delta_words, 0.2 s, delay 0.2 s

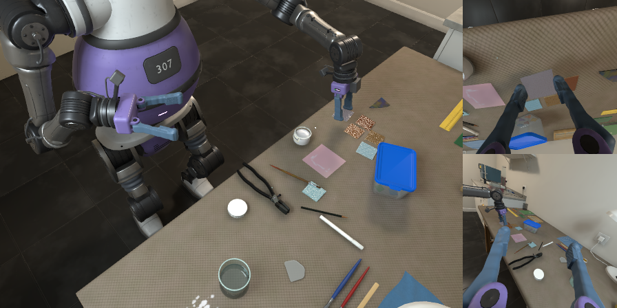R -124 504 519, 100 7 1, 1 -1 -100, 100. L 362 735 778, 19 97 -15, 64 -1 77, 49. Camera 797, 0 78 63, 100 0 0

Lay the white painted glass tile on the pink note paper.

R right 0 L left 39 up 8 near 84 tipnear 2 tipright 3 close 11
